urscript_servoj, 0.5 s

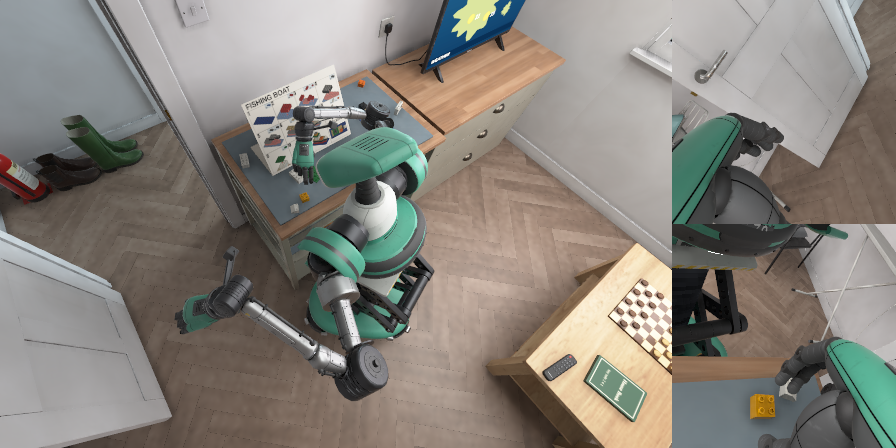R joints 86 47 -57 118 119 -90 -51, 371 -75 126, -2 0 -100, -56 83 1, 48, tips 15 16 124, 23 78 125, 6 78 125, -10 40 66, -22 39 60. L joints 95 145 -42 131 104 -83 33, 245 500 265, 0 1 -100, -77 -64 0, 96, tips 15 12 123, 21 -106 124, 4 -106 125, -13 -107 122, -28 -104 102. Torso joints 144. Base. Camera -73 468 1054, 23 -41 -88, -83 -56 4
servoj([1.5069, 0.8284, -0.9946, 2.0542, 2.0713, -1.5783, -0.8914]) # right
rq_move(128) # right
set_thumb([0.015, 0.016, 0.124]) # right
set_index([0.023, 0.078, 0.125]) # right
set_middle([0.006, 0.078, 0.125]) # right
set_ring([-0.010, 0.040, 0.066]) # right
set_little([-0.022, 0.039, 0.060]) # right
servoj([1.6578, 2.5302, -0.7407, 2.2806, 1.8224, -1.4534, 0.5796]) # left
rq_move(0) # left
set_thumb([0.015, 0.012, 0.123]) # left
set_index([0.021, -0.106, 0.124]) # left
set_middle([0.004, -0.106, 0.125]) # left
set_ring([-0.013, -0.107, 0.122]) # left
set_little([-0.028, -0.104, 0.102]) # left
set_torso([0.144])
set_base([0.000, 0.000, 0.0000])

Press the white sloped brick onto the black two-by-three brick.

servoj([1.5201, 0.4737, -1.1620, 1.8826, 1.9320, -1.5520, -0.9743]) # right
rq_move(127) # right
set_thumb([0.015, 0.015, 0.124]) # right
set_index([0.023, 0.079, 0.125]) # right
set_middle([0.006, 0.079, 0.125]) # right
set_little([-0.021, 0.039, 0.060]) # right
servoj([1.6578, 2.5303, -0.7412, 2.2823, 1.8226, -1.4530, 0.5810]) # left
set_base([0.000, 0.000, 0.0001])
